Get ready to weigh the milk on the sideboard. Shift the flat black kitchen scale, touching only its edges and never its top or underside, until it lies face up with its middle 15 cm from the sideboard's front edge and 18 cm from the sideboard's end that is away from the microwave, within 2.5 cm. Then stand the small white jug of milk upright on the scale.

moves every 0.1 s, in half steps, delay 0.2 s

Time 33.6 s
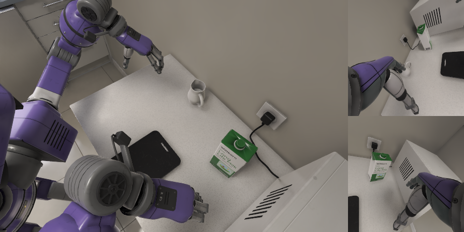C560 R503617263500600500599500488096t515488623i521606624m504606625r487607622e456592197 L475621367501600501401500512096t515512623i521394624m504394625r487393622e402625386

hold
Rm500498500
Ri498500500m500481499r500489501
Ri496500500m500456485r500458494
Ri495500500m502444462r502436467
Rm502457456r503447447
Ri498500500m502481467r502475456
Rr501496477
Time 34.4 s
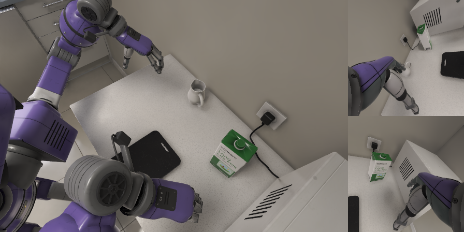C560 R503617263500600500599500488073t515488623i516605624m505548592r489544593e456592197 L475621367501600501401500512096t515512623i521394624m504394625r487393622e402625386

Rm500499493r500499493
Rm500500496r500500495
R497512504503494501500
R492530511508484503500
R488546517513476504500
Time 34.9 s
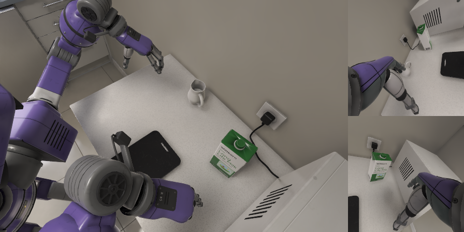C560 R502618263500600501599500490072t515488623i516605624m506544575r490540567e456592196 L475621367501600501401500512096t515512623i521394624m504394625r487393622e402625386

R486556521518472504500
R484564522518470504500
R484566522518470504500
R485570523519468506500
R486570521519468506500
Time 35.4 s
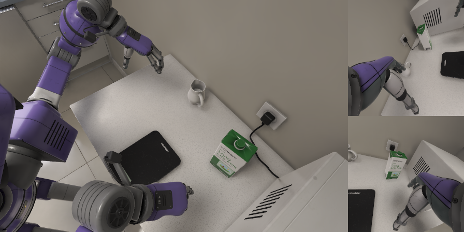C560 R498633269494599514599504516072t515488623i516605624m506544575r490540566e459606187 L475621367501600501401500512096t515512623i521394624m504394625r487393622e402625386

R487566518519468506500
R488564517518468504500
R492564515518468504500
R493564513519470506500
R496558509519472506500
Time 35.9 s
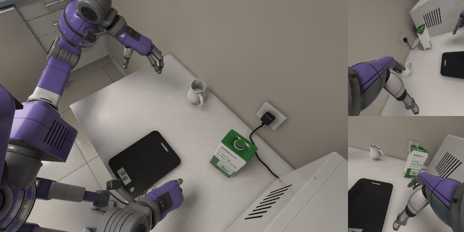C560 R495650275484595526590503543072t515488623i516605624m506544575r490540566e460621181 L475621367501600501401500512096t515512623i521394624m504394625r487393622e402625386

R496546506515476504500
R497532504510484502500
hold
hold
R500502500500500500500 L503502501
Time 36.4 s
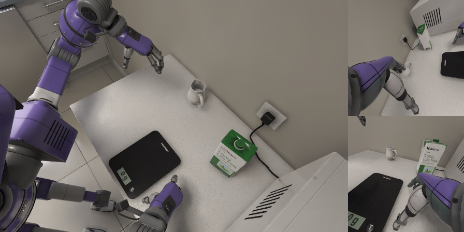C560 R493662277475591534579500561072t515488623i516605624m506544575r490540566e458636178 L475621367501600501401500512096t515512623i521394624m504394625r487393622e402625386

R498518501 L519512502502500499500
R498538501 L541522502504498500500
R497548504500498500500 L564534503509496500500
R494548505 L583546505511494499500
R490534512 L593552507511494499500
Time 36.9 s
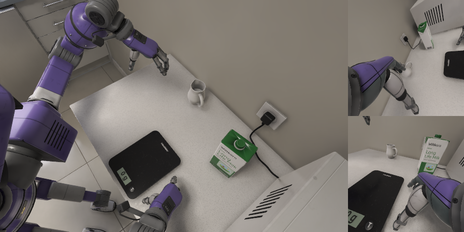C560 R493667277474591534579500561072t515488623i516605624m506544575r490540566e458639177 L481624367501600503401500511096t515512623i521394624m504394625r487393622e404625386

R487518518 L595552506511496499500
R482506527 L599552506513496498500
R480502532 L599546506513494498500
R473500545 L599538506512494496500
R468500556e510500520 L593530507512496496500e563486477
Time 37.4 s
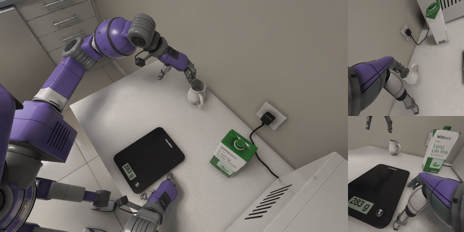C560 R489673283474591533579500562072t515488623i516605624m506544575r490540566e459643181 L509639370500599514400499506096t515512623i521394624m504394625r487393622e422624383

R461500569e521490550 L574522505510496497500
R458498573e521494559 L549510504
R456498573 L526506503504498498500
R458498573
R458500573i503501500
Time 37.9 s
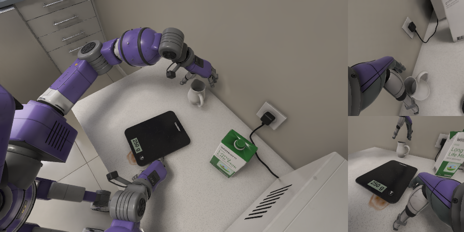C560 R479673300474591533579500561071t515488623i514604624m506544575r490540566e463642194 L526644371500598520400499503096t515512623i521394624m504394625r487393622e434622378

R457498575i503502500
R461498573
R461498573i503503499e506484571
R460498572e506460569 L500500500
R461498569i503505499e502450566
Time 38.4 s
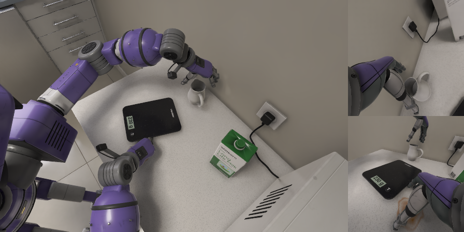C560 R468673319474591533579500561071t515488623i515603625m506544575r490540566e466641213 L526644371500598521400500503096t515512623i521394624m504394625r487393622e434622378

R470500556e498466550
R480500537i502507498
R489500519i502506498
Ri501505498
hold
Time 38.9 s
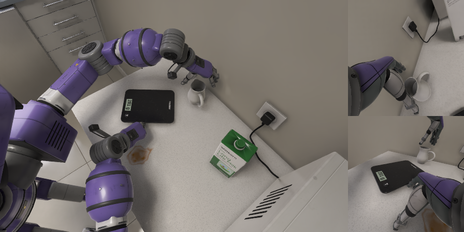C560 R461673332474591533579500561072t515488623i516606624m506544575r490540566e466634225 L526644371500598521400500503096t515512623i521394624m504394625r487393622e434622378

hold
R511492486 L484494508497500499500
R522482469 L466488517
R529466452i499501500 L445484528496498500500
R531450442i498500500e505448439 L430486535492498502500
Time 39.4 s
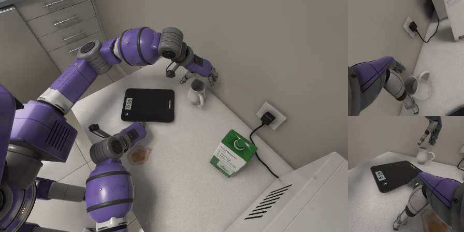C560 R462672330474591533579500561072t515488623i517606624m506544575r490540566e466633224 L524643372501598520400500503096t515512623i521394624m504394625r487393622e433622379

R531438433e502436432 L418492541489498501500
R526434431e496446430 L414504543488496499500
R523434435e494464438 L417522544488496499500
R520440443 L422538541487496502500
R516454456 L428552539487496502500
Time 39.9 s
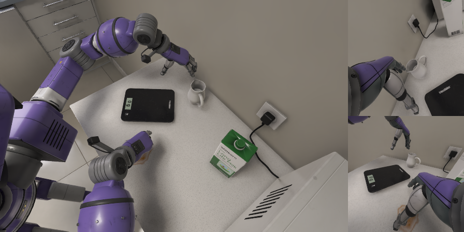C560 R471656312475591534579499561072t515488623i515606623m506544575r490540566e466620205 L502643383501599511400501500096t515512623i521394624m504394625r487393622e410626386

R512468470 L432558534489498501500
R506486486 L437558531491498500500
L444556531491496500500
R500500500 L460542522494498501500
L472528516496498500500
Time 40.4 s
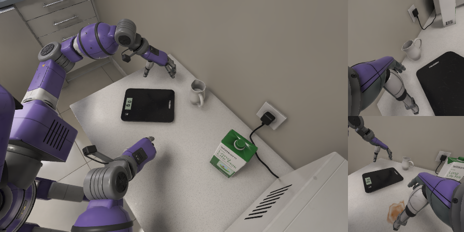C560 R473648305474591534579500561072t515488623i515606623m506544575r490540566e465618198 L485656391501600503400501497096t515512623i521394624m504394625r487393622e393631386

L486512507
hold
hold
hold
L501518497
L500538496499500503500
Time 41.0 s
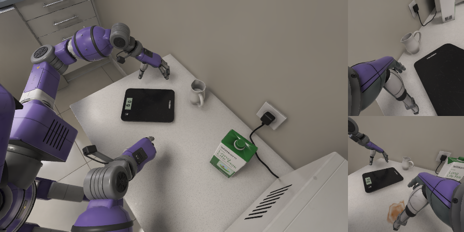C560 R473648305474591533579500562072t515488623i515606623m506544575r490540566e465617198 L480661394501600500400501496096t515512623i521394624m504394625r487393622e385633385

L499548494
L498548492
L497536486e490498498
L498520479e490494498
L498508474
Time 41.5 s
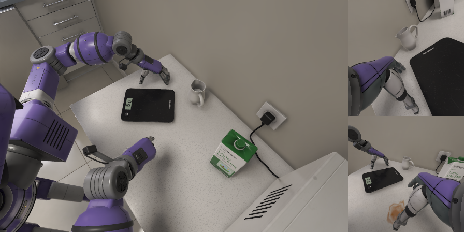C560 R473648305474591533579500562072t515488623i515606623m506544575r490540566e465617198 L480670392499600500400499496096t515512623i521394624m504394625r487393622e384634384

L495502469
L492502457
L488500445
L488500445t503501500
L490500458t504501500
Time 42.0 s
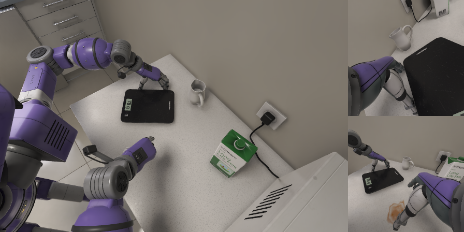C560 R473648305474591533579500562072t515488623i515606623m506544575r490540566e465617198 L479673383500600500400500496096t513512623i520394624m504393625r487393622e380634384

L495500476i502500500
L497500490t504501500
R500500500 Li502500500
Lt503501500
Lm501501500
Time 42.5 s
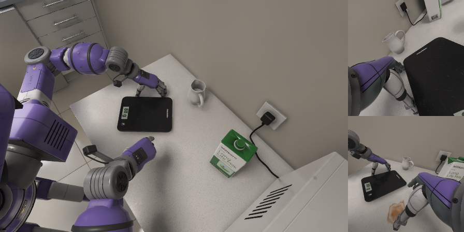C560 R473648305474591533579500562072t515488623i515606623m506544575r490540566e465617198 L477673376500600500400500496096t515512623i521394624m504393625r487393622e379634383

L500498500i501500500
L502482508
L505462513499500503500
L521448492498500510500t500501500m499500500
L539444462496500518500t498500500i499500500
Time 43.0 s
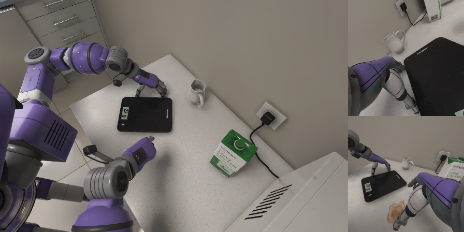C560 R473648305474591533579500562072t515488623i515606623m506544575r490540566e465617198 L477671377500600499400500496096t517512623i522394624m505394625r487393622e381634384

L553454431496498522500
L555464414494498523500
L554474412494498523500
L552482416493500521500
L541492435496500518500
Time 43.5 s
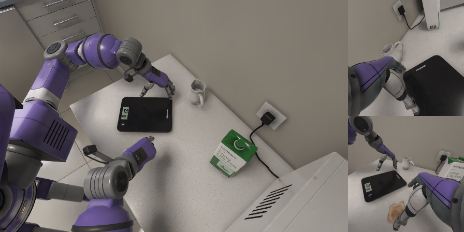C560 R473648305474591533579500562072t515488623i515606623m506544575r490540566e465617198 L488658362482598495402482495096t515512623i521394624m504394625r487393622e407628386

L529500456496500515500
L514502479497500508500
L504500496499500503500
hold
hold
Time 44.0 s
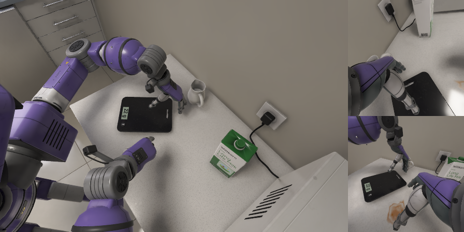C560 R473648305474591533579500561072t515488623i515606623m506544575r490540566e465617198 L495657350469595491405469496096t515512623i521394624m504394625r487393622e422624383

L497520499
L495540498499498498500
L491550500
L489548501
L481534498
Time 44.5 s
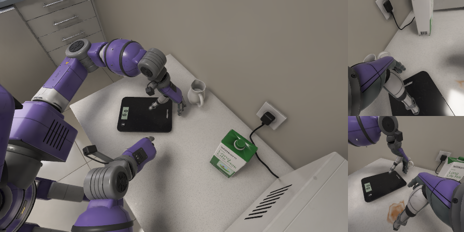C560 R473648305474591533579500562072t515488623i515606623m506544575r490540566e465617198 L495662349470595491405469495096t515512623i521394624m504394625r487393622e419626384

L473516500
L466506499
L457502499
L442502500
L424502500
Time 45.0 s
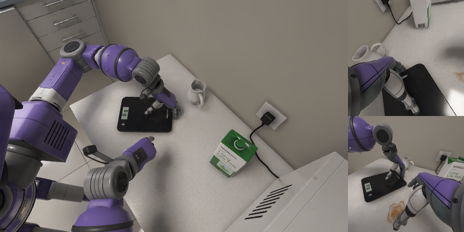C560 R473648305474591533579500562072t515488623i515606623m506544575r490540566e465617198 L488668349471595491405470495096t515512623i521393624m504392625r487392621e411628386

L414502498r500503501
L414502498i500503501m501503501e422512501
L430502499e436506498
L450502498i500503501m500504501r500504501
L472502498i500503501
